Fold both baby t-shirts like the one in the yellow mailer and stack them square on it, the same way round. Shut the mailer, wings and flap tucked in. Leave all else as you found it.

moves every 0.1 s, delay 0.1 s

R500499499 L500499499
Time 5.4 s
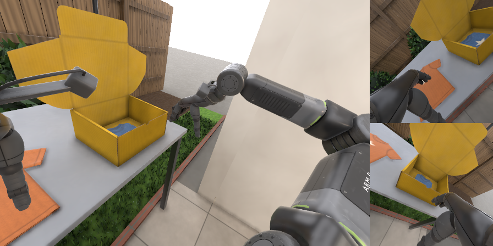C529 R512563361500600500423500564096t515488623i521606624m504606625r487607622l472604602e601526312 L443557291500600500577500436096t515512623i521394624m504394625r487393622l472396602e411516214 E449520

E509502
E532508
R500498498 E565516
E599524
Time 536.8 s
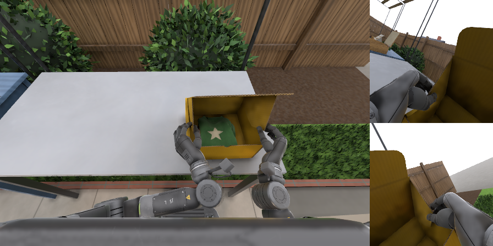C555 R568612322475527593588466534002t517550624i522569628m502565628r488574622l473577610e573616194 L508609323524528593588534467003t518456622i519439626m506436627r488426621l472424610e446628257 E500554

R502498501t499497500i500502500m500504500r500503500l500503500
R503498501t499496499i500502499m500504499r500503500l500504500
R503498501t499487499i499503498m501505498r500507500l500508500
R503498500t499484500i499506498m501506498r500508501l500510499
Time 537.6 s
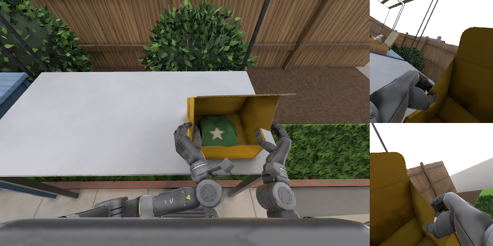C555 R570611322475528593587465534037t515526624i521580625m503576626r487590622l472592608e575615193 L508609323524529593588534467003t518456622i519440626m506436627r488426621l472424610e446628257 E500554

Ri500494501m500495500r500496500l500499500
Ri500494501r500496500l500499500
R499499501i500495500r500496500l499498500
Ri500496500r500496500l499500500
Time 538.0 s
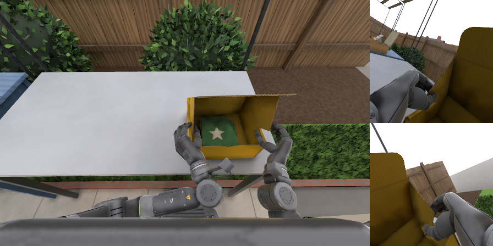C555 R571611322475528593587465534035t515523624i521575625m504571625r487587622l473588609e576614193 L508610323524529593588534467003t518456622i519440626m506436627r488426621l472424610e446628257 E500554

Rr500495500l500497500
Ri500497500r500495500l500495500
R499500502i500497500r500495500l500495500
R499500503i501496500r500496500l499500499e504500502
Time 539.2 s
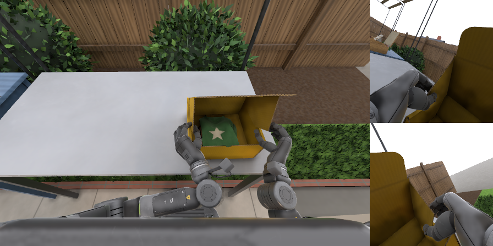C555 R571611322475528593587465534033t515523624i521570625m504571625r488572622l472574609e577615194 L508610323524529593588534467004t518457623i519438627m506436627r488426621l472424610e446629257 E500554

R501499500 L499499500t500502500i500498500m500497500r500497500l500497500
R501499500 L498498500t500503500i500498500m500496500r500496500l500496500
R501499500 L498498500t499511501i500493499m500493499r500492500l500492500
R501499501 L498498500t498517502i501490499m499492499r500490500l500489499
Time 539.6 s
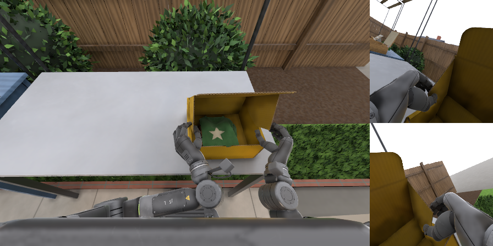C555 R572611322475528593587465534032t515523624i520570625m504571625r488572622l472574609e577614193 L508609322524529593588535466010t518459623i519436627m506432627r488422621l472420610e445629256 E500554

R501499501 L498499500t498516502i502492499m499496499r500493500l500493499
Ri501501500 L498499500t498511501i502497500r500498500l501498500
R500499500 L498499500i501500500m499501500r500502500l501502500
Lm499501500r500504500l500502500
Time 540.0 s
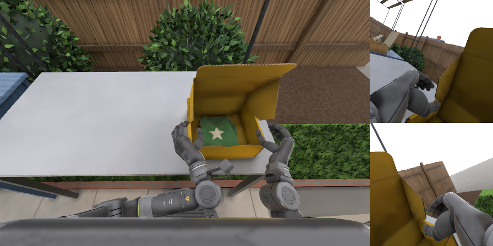C555 R572610322475528593587465534032t515523624i521570625m504571625r488572622l472574609e578614193 L507609322524529593588534466033t516476625i521427625m505427626r488414621l472411609e445629256 E500554

Ri500501500 Lr500505500l500504500
Lt500501500r500505500l499502500
Lr500505500l500503500
Lr500504500l500504500
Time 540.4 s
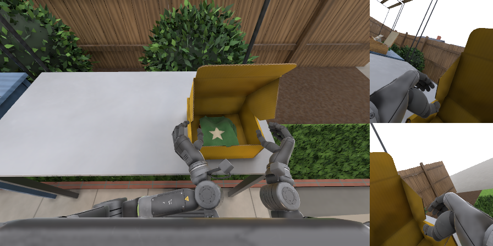C555 R573610321475528593587465534033t515523624i521571625m504571625r488572622l472574609e578614193 L507609322524529593588534466035t515478624i521428626m504428626r488420621l472415609e445629256 E500554

Lr500504500l500505500
L499500502r500504500l500505500
L499500503r500504500l500506500
Ll500505500
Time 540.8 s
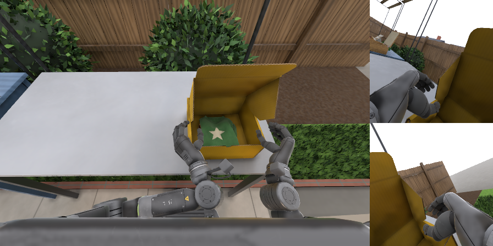C555 R573610321475528593587465534033t515523624i521571625m504571625r488572622l472574609e578614193 L507609322524529593588535466035t515478624i521428626m504428626r488425621l472421609e445629256 E500554

L499500502
hold
hold
B497496500
B489485500
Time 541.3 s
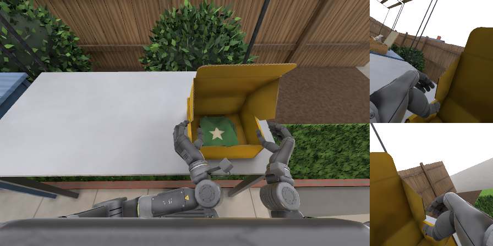C555 R573610321475528593587465534033t515523624i521571625m504571625r488572622l472574609e578614193 L507609323524529593588534466035t515478624i521428626m504428626r488427621l472425609e445629256 E500554

R501499500 B480472500
B474464501
B474464501
B479471500
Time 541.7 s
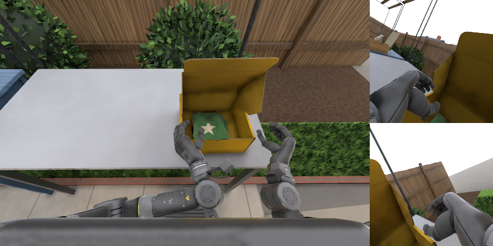C555 R573610321475528593587465534033t515523624i521571625m504571625r488572622l472574609e576614194 L508609322524529593588535466035t515478624i521428626m504428626r488427621l472425609e443629258 E500554

B489484500
hold
hold
hold
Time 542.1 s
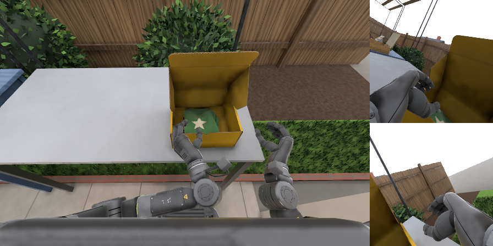C555 R571610323475528593587465534033t515523624i521571625m504571625r488572622l472574609e576614196 L506609324524529593588535467035t515478624i521428626m504428626r488427621l472425609e442629258 E500554

hold
hold
hold
hold
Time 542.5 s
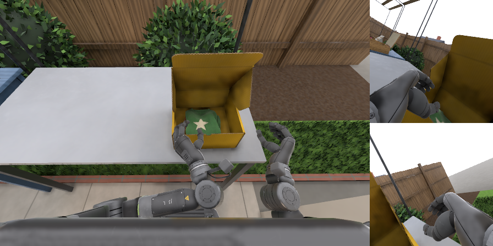C555 R573610321475528593587465534033t515523624i521571625m504571625r488572622l472574609e578614193 L507609322524529593588535466035t515478624i521428626m504428626r488427621l472425609e445629256 E500554

hold
hold
hold
Rt512486500i500511500m500509500r500510500l501506500
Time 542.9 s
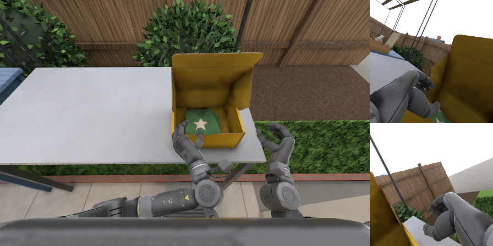C555 R573610322475528593587465534033t515523624i521571625m504571625r488572622l472574609e578614193 L507609323524529593588534466035t515478624i521428626m504428626r488427621l472425609e445629256 E500554

Rt511477501i499514501m501512502r501513501l503506500
Rt510477500i499514500m501512501r500513501l503506500
Rt510476497i500512499m500511500r500514500l502505500
Rt510478494i500510499m500510499r499512499l500504500
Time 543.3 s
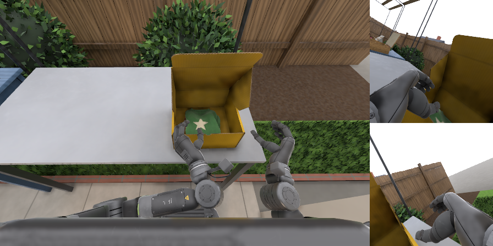C555 R573610322475528593587465534064t526503625i520584626m504582627r488584623l475580609e578614193 L507609323524529593588535466035t515478624i521428626m504428626r488427621l472425609e445629256 E500554

Rt510481494m500510499r500509499l499504500
Rt510484492m500508499l499504500
Rt509488493i500503501l499504500
Rt511492494l500504499
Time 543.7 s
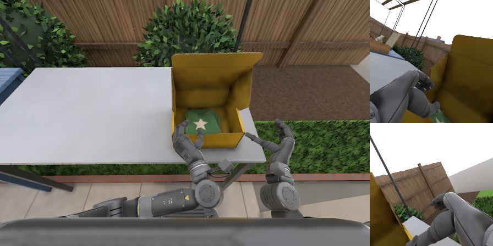C555 R573610322475528593587465534096t540478617i521594625m504594626r488596622l474586609e578614193 L507609323524529593588535466035t515478624i521428626m504428626r488427621l472425609e445629256 E500554

Rt509496496l499505499
Rt512497494
Rt513495492
R500499501t513495492l499504499 L499498501t500503500i500497500m500498500r500497500l500497500
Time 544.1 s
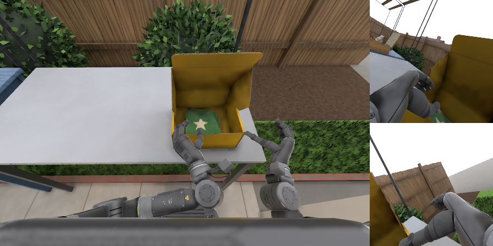C555 R573610322475528593587465534096t551478615i521596626m504596625r488596622l473591608e578614193 L507609323524529593588535466035t515478624i521428626m504428626r488427621l472425609e445629256 E500554

R506498503500499500500t510499495 L500489502500504502500t500504500i500496500m500496500r500496500l500496500
R513496505499497500500t509500495l499504498 L501479503501508504500
R517496506499496500500t512499492 L502473503502509506500
R519496507499496500500t511499492 L503471503502510506500
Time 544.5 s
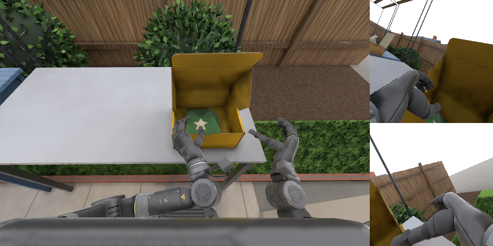C555 R576609323472528592586466537096t568476606i521596626m504596625r488596622l472595607e582613194 L508603323530529591584538460043t515482624i521424626m504424626r488424621l472422609e443628258 E500554

R518497509499496500500t509501494 L504471504501510506500e493495517
R517496510499496500500t509501494 L503469505501511506500e493493520
R517496512499496500500t507501495 L504467505502512507500e494493520
R516497513499496500500t507501495 L505466505502512507500e495492521
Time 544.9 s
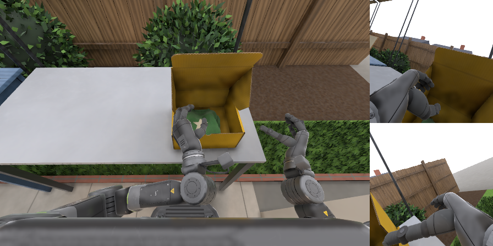C555 R583608325467529590584466542096t579477599i521596626m504596625r488596622l473593608e594608197 L510592324539531587574545451043t515482624i521424626m504424626r488423621l472421609e440626265 E500554

R513498515499496500500t509500491 L506466505502513507500e497490523
R509498518499495500500t509502492 L507464506502514508500e497488526
R507499522499494501500t509502491 L508462506502514508500e501485529
R505501524498492501500t508502492 L509457506502514508500e506481533
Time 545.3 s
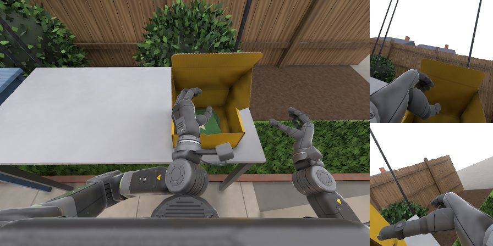C555 R589608332460530587581467549096t591480590i521596626m504596625r488596622l473593608e604604202 L514576326552534578556556438043t515482624i521424626m504424626r488423621l472421609e439622274 E500554

R505502527498491501500t507502493 L511455506502514508500e510478536
R505502529498491500500t506502493 L512455507502515508500e511474537
R505502530498491500500t508503490 L513458507502515508500e509472535
R505502531498491500500t508503489 L512464508502514508500e505471531
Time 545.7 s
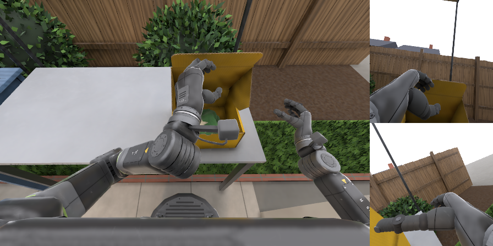C555 R591609343449532580574470560096t600484581i521596626m504596625r488596622l473593608e614600214 L520558327563539567534563430043t515482624i521424626m504424626r488423621l472421609e442613289 E500554

R505503531498492500500t506503492 L511475509502513507500
R504503530498492500500t506504490 L510484509502512506500
R501503529498492501500t506504490 L509492510502509505500
R499503529498492501500 L508496511501506503500
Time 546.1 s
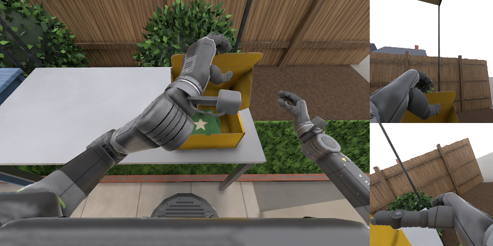C555 R593610354440533573567471568093t608488571i521596626m504596625r488596622l473594608e621597227 L525549330570544557516567428043t515482624i521424626m504424626r488423621l472421609e442603299 E500554

R497503529498493500500t504503494 L507498513500504502500
R495503528498493500500t504503493 L507498514500504502500
R493503527499493500500t504504491 L507498514501504502500
R492503526499494500500t505504488 L506499513501503501500
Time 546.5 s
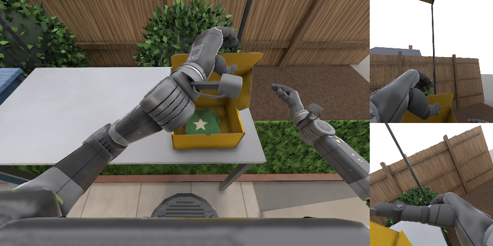C555 R591612368431534564558474577087t615494560i521596626m504596625r488596622l473596606e623594241 L529548335572547551507569427043t515482624i521424626m504424626r488423621l472421609e440599302 E500554

R491503525499494500500t504504488 L505499513501503501500e497493505
R492503523499495500500t503503491 L505499512501503501500e496492506
R495501515499497500500t503503488 L502499508e498494504
Rt502504490 L500499503e501498501
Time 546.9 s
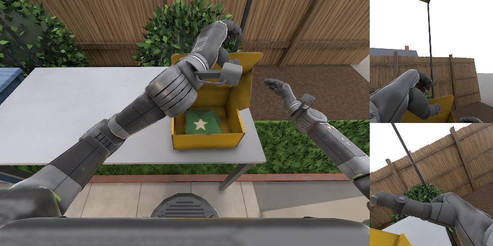C555 R588614378426534557552476582082t620499547i521596626m504596625r488596622l472597606e622593253 L532548341573548549502569428043t515482624i521424626m504424626r488423621l472421609e439596303 E500554

R499498499t502505489 L499498499500500500500e502499500
hold
Rt501502496
hold
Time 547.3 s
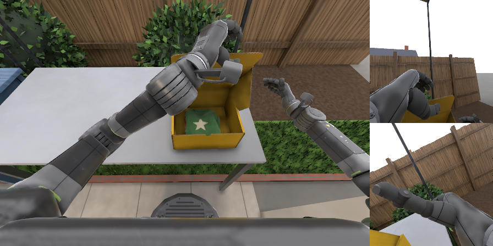C555 R588614378425534557552476582076t622504535i521596626m504596625r488596622l472597606e622593255 L532548341573548549502569428043t515482624i521424626m504424626r488423621l472421609e438596304 E500554

R499499499 L498499498
R499499498
L499499498
hold
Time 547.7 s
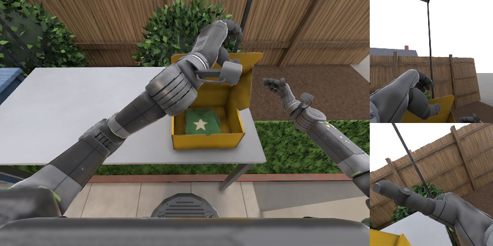C555 R588614378425535557552476582076t623505534i521596626m504596625r488596622l472597606e622593255 L532548341573548549502569428043t515482624i521424626m504424626r488423621l472421609e438596304 E500554

hold
hold
R494501505498497499500 L500499499500499501500
R490503510497494499500 L501499498500498503500
R488504512497492499500 L501498499500497503500
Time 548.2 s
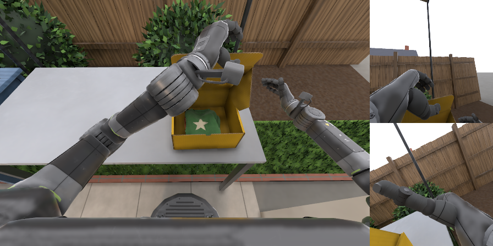C555 R586615379424536554549477584076t623505534i521596626m504596625r488596622l472597606e622592256 L532548341572549549502569428043t515482624i521424626m504424626r488423621l472421609e439596304 E500554

R487505511496491499500 L502498499499497503500
R486505511496491499500 L502499499499496504500
R486504510496491499500 L502499499500496504500
R484505510495490499500 L502499499500496504500
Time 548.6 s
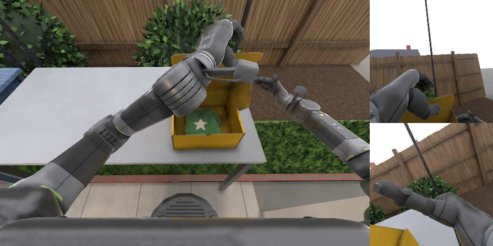C555 R582617383419539544539481590076t623505534i521596626m504596625r488596622l472597606e621588265 L533548340568553552502569427043t515482624i521424626m504424626r488423621l472421609e443594305 E500554

R484504509495490499500 L502499499500496504500
R482504508495490498500 L502499500500496504500
R481504507495489498500 L503498500499496505500
R481504507494488499500 L503499500499495505500e509486507
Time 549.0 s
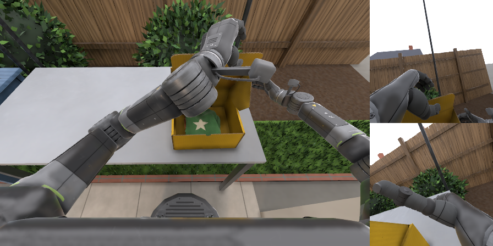C555 R575620387414542528525487596076t623505534i521596626m504596625r488596622l472597606e618585275 L534548341561556555502569428043t515482624i521424626m504424626r488423621l472421609e447591307 E500554

R480503506494488499500 L503499500500495505500
R480502504494488498500 L502499501500495505500e506483509
R480501501494488499500 L502500501499496505500e505482509
R480500497494488499500 L502500501499496505500e505482508
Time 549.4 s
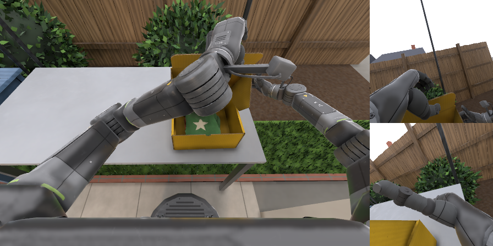C555 R567622389411545509508495600076t623505534i521596626m504596625r488596622l472597606e612583285 L536548342553561559502568427043t515482624i521424626m504424626r488423621l472421609e450585310 E500554

R480499494494488499500 L503500501499496505500e506483506
R481501492494489499500 L503502501498496504500e506484506
R481501492495489499500 L502504502498496504500e504486505
R481501492495490499500 L501505503498496504500e503488504
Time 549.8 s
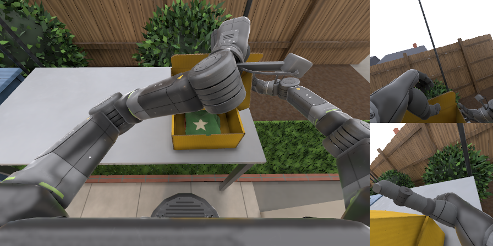C555 R559623386412546489490504599076t623505534i521596626m504596625r488596622l472597606e606581292 L537549343545566561502567426043t515482624i521424626m504424626r488423621l472421609e452578313 E500554

R481500493495491499500 L501505503499497504500e502487504
R481501492496491499500 L501506503499497504500e502489504
R481502492496491499500 L501507503498497503500e503490503
R481501492496492500500 L502505503498497503500e503490503
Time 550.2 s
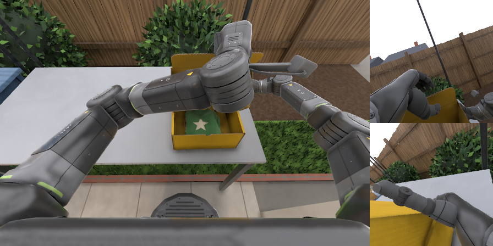C555 R550624382415546472475512596076t623505534i521596626m504596625r488596622l472597606e601580297 L538553345537570561502565424043t515482624i521424626m504424626r488423621l472421609e452573314 E500554

R482501492496493500500 L501505503499497503500e503490502
R489501494 L500503501e501494501
R495499497
hold
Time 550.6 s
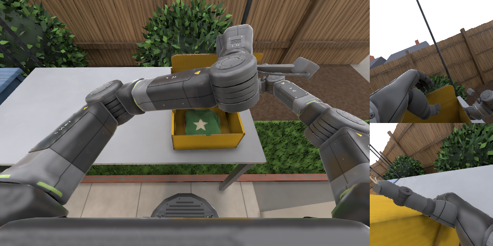C555 R545625380418544464467516593076t623505534i521596626m504596625r488596622l472597606e596580300 L538555346532572561502564423043t515482624i521424626m504424626r488423621l472421609e453570315 E500554

hold
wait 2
Lt500494500i500506500m500506500r500505500l500505500
hold
Lt500494500i500506500m500506500
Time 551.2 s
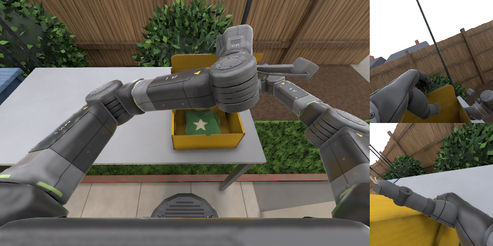C555 R545625380418544464468516593076t623505534i521596626m504596625r488596622l472597606e597580300 L538555346533572561502564423042t515481624i521425626m504425626r488424621l472422609e453570315 E500554

Lt500495500i500506500m500506500r500505500l501505500
Lt500496500i500506500m500506500l501505500
Lt500496500i500506500m500506500r500505500l500505500
Lt500496500i500506500m500506500r500505500l500505500
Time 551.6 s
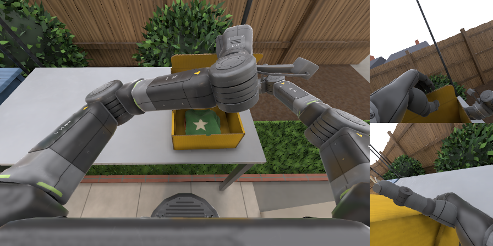C555 R545625380418544464468516593076t623505534i521596626m504596625r488596622l472597606e597580300 L538555346533572561502564423025t515474624i521434626m504434626r488431621l473430609e453570315 E500554

Lt500496500i500506500m500506500l500505500
Lt500496500i500506500m500506500r500505500l500505500
Lt500496500i500506500m500506500r500505500l500505500
Lt500495500i500507500m500506500l500505500
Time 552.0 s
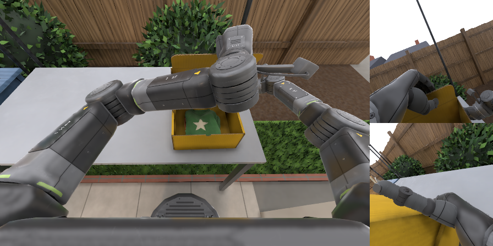C555 R545625380418544464468516593076t623505534i521596626m504596625r488596622l472597606e597580300 L538555346533572561502564423013t515469625i521441626m504441626r488437621l472436609e453570315 E500554

Lt499495500i500507500m500506500r500505500l500506500
Lt499495500i500506499m500506499r500505500l500506500
Lt500495500l500506500
Lr500505500l500505500
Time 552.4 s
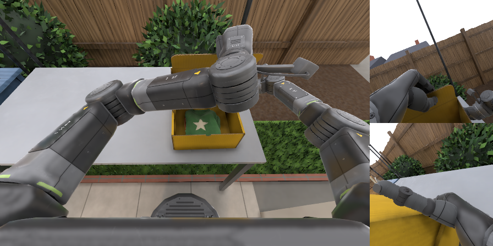C555 R545625380418544464468516593076t623505534i521596626m504596625r488596622l472597606e597580300 L538555346533572561502564423002t515464625i521448626m504448626r488442622l472442609e453570315 E500554

Lt501488495i499508497m501503498r500509500l500507500
Lt503477490i499515494m501506497r500509500
Lt504469484i498520491m501509495
Lr501505498l502503499
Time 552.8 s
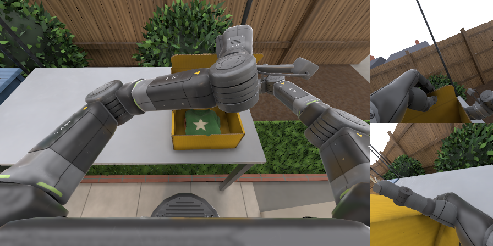C555 R545625380418544464468516593076t623505534i521596626m504596625r488596622l472597606e597580300 L538555346532572561502564423000t516462624i523450626m504449625r487450623l472449610e453570315 E500554

Lt503469485r501506497
L499498499
L499498498
hold
L499498498
hold
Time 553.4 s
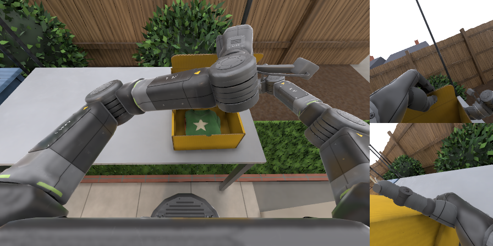C555 R545625380418544464468516593076t623505534i521596626m504596625r488596622l472597606e597580300 L539555346533572561502564423000t515462624i521450625m504450625r487451622l472450610e453570315 E500554

hold
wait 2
L499500495502500500500e500497501
L499502492503500500500e498495502
L499503490504500500500e498494502
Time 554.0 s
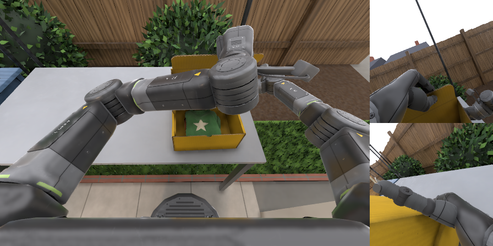C555 R545625379418544464468516593076t623505534i521596626m504596625r488596622l472597606e597580300 L539555345533571562502565424000t515462624i521450626m504450625r487451622l472450609e453569315 E500554

L499504490504499500500e498494502
L499505490504499500500m500507497r501506497l501502499e497494502
L499505490504500499500e498494501
R499499499500499500500 L499505490505500499500e499494501
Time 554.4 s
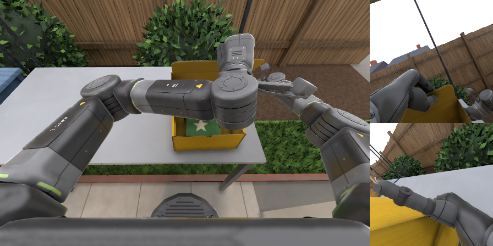C555 R545625380418544464468516593076t623505534i521596626m504596625r488596622l472597606e597580300 L539557342532568566502569428000t515462624i521450626m504450625r487451622l472450609e452566316 E500554

L499506490505500500500e500495501
L499506490505499500500e502501500
R499498499 L499506489505499500500e504508498
L499507489506500500500
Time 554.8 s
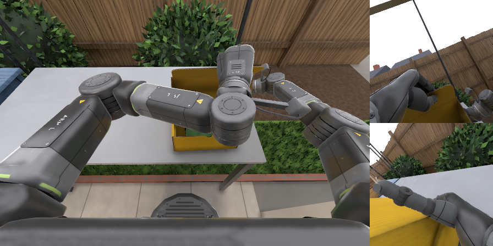C555 R545625380418544463467516593076t623505534i521596626m504596625r488596622l472597606e596580301 L539560338532562571502575434000t515462624i521450626m504450625r487451622l472451609e451565317 E500554

L499507489506500500500
L499507490506499500500r502507497
L499508490507499499500
L498508490507500499500
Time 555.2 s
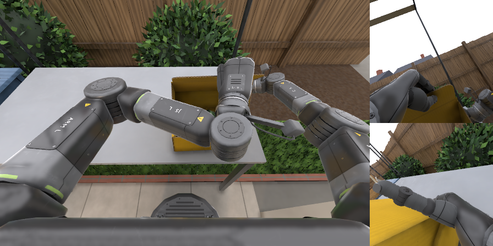C555 R545625380418544463467516593076t623505534i521596626m504596625r488596622l472597606e596580301 L539563335532557576501580440000t515462624i521450626m504450625r487451622l472451609e452568316 E500554

L499508491508500500500e503511497
L499508492508499500500e503514496
L499509492508499500500e503513496
L499509492509499500500e502513496
